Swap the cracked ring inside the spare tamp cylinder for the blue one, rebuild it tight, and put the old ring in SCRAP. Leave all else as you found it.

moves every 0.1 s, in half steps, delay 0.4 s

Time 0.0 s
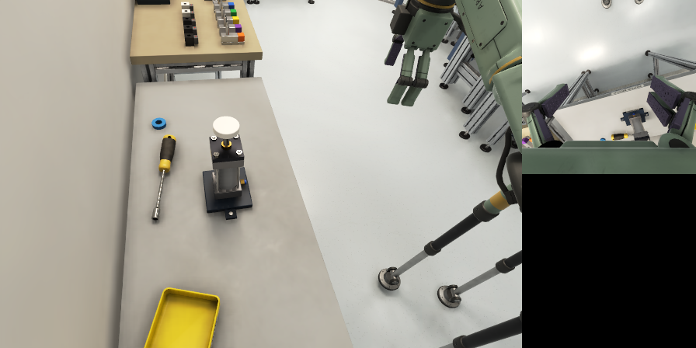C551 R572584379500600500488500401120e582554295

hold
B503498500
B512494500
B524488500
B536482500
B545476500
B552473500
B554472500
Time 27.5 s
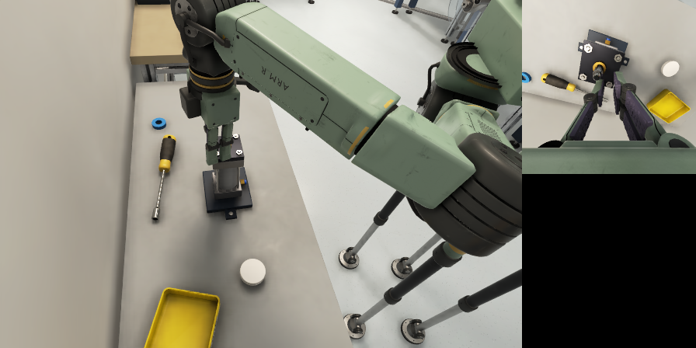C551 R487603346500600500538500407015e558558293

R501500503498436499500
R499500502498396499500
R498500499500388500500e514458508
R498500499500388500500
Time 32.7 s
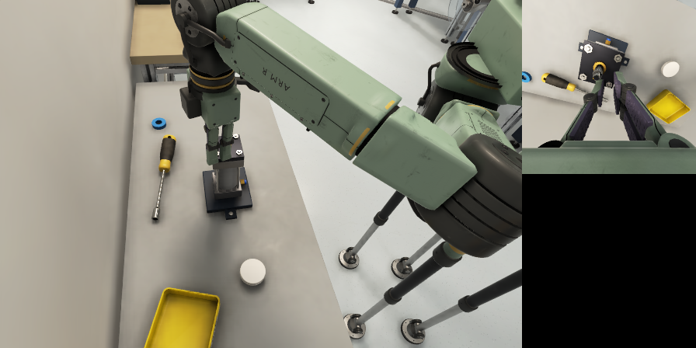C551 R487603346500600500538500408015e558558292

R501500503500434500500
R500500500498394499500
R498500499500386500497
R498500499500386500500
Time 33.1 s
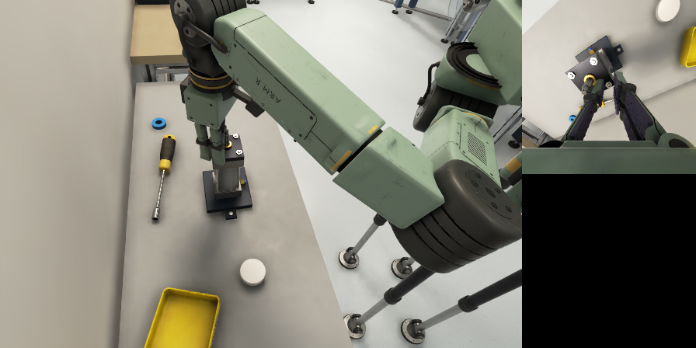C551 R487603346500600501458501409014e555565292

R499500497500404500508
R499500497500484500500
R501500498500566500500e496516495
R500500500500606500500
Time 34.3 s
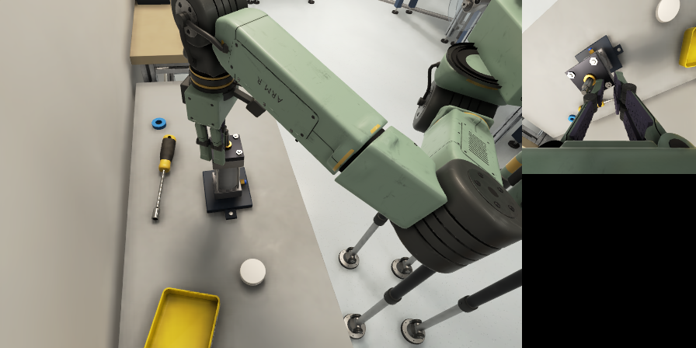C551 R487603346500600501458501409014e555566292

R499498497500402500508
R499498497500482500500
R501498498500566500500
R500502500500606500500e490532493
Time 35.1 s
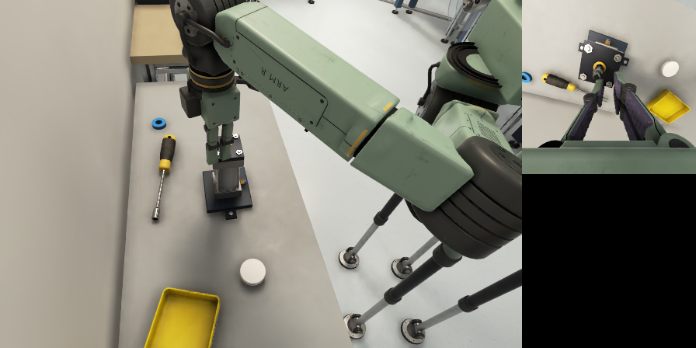C551 R487602346500600500538500408016e557559292

R501500503498432499500
R500500500500394500500
R498500499500388500500e515460506
R498500499500388500500
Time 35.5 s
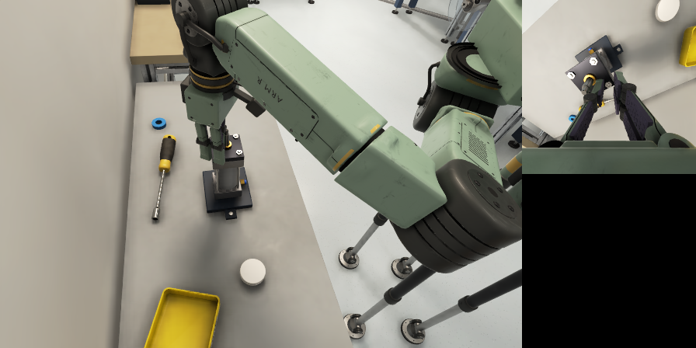C551 R487603346500600501458501409011e555566292

R499500497500404500508
R499500497500482500500
R500500496500566500500
R501500498500606500500
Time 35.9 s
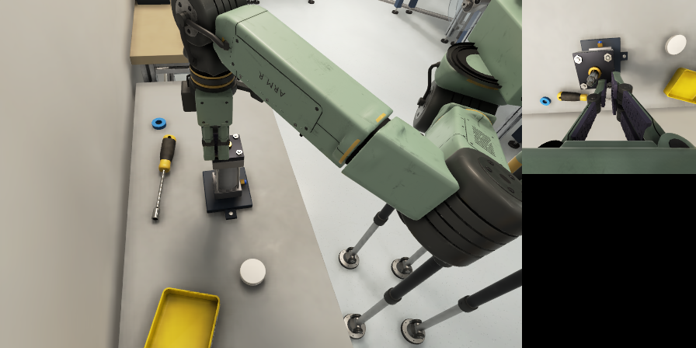C551 R487603347500600500533500406007e558558293

R499500502500614500500e489530494
R501500503500612500500
R499500502499596502492
R500500500500518500500
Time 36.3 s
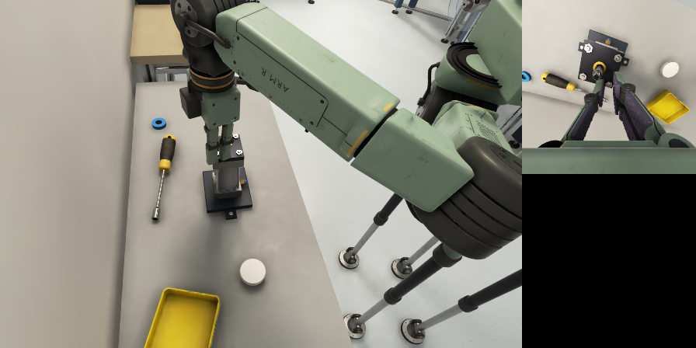C551 R487603346500600500539500408015e558559292

R501500503500436500500
R501498503498394499500
R498498499500384500497
R498498499500384500500
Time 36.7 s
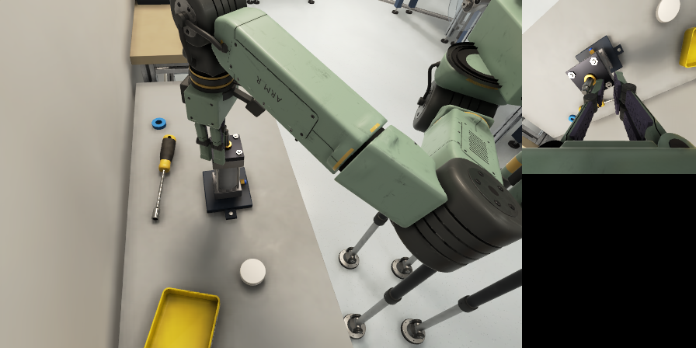C551 R487603346500600501459501409014e555565291

R499498497500396500500e516460509
R499498497500434500500
R499498497500476500500
hold
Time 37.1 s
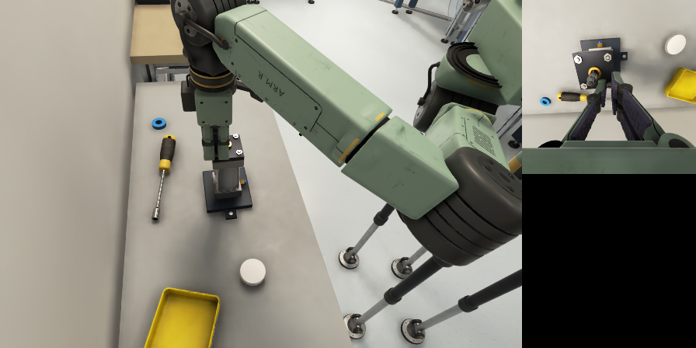C551 R487603347500600500523500403007e557560292

hold
R501498498500548500509
R501498498499596502500
R499500497499612502500
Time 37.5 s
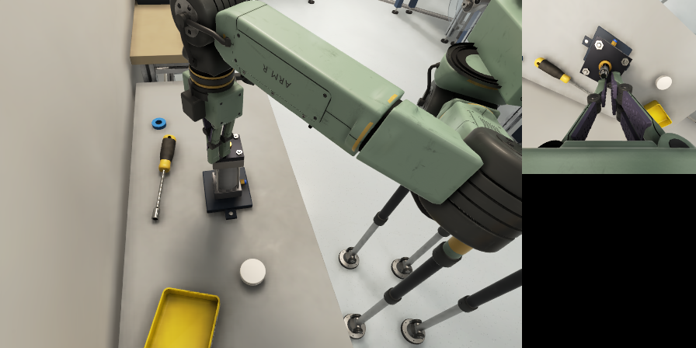C551 R487603347500600501567500426007e559555293

R500502500498612499500
R499502502498614499500e485528499
R499500502500598500491
R501500503500518500500
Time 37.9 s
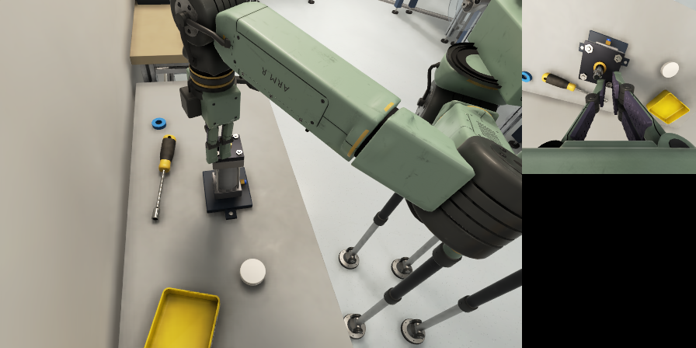C551 R487602346500600500528501404016e557561292

R501500503500434500500
R500500500500394500500
R498500499500386500500
R498500499500386500500
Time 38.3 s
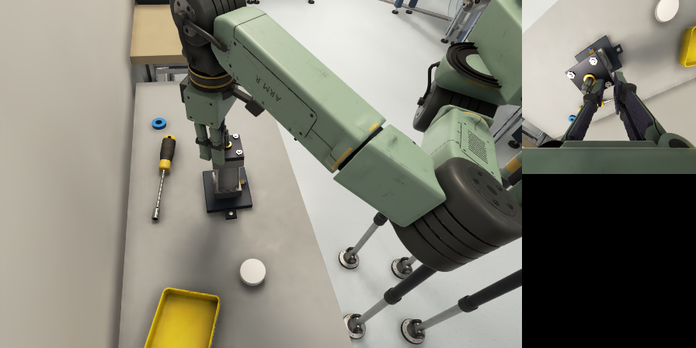C551 R487602346500600500460500409014e555565292

R498500499500402500508e514462508
R499500497500482500500
R501500498500566500500
R501500498500606500500
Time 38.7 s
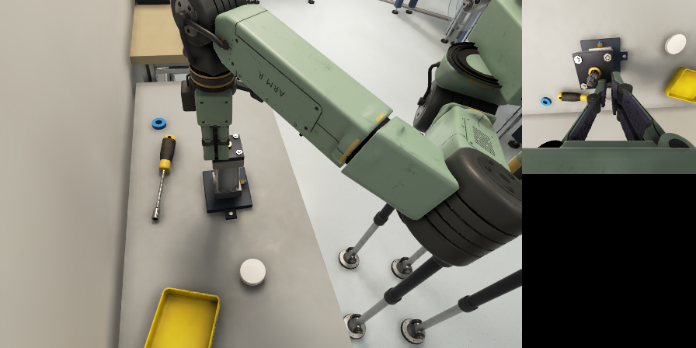C551 R487603347500600500533500406007e557559293

R500500500500614500500
R499500502499614502500
R499500502499598502492
R501500503500518500500
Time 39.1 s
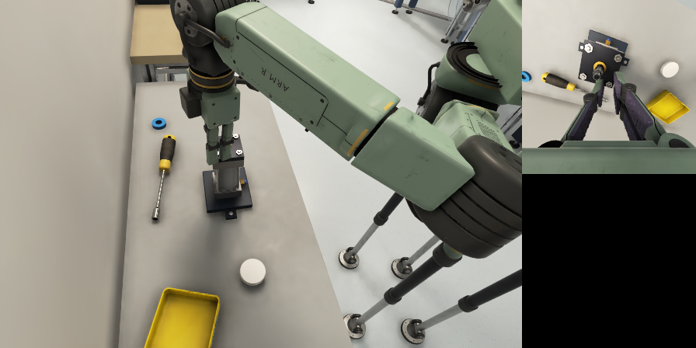C551 R487603346500600500539500408015e558559292

R501500503500436500500e507476504
R500500500498394499500
R498500499500388500497
R498500499500388500500
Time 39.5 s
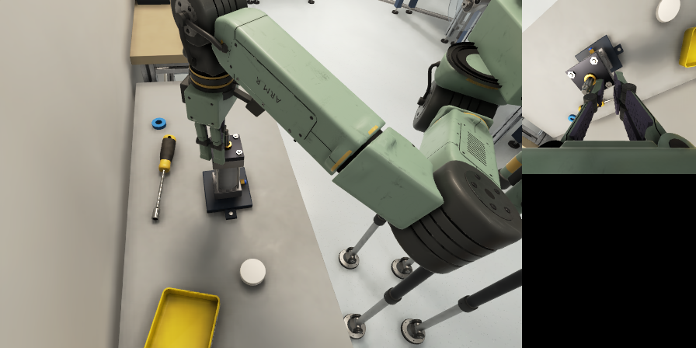C551 R487602346500600500459500409014e554566291

R499500497500404500508e515464506
R499500497500482500500
R501500498500564500500
R500500500500606500500
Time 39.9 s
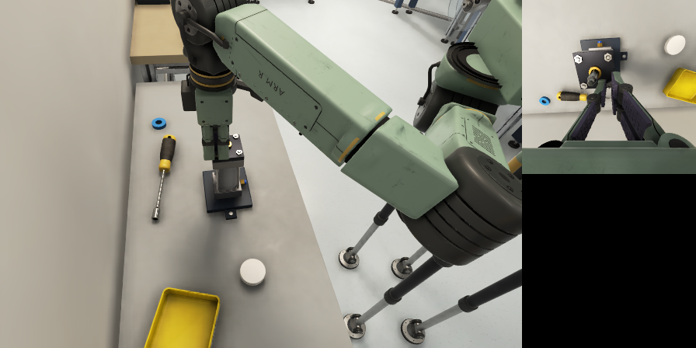C551 R487603347500600500533500406007e557559293

R500500500500614500500
R500500500500614500500
R500500500500598500491
R501500503500516500500e499498502
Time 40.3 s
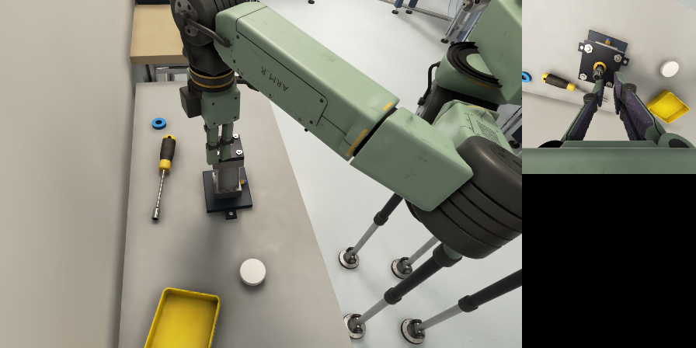C551 R487603346500600500529500404016e557561292

R501500503500434500500
R500500500500394500500
R498500499500386500500
R498500499500386500500
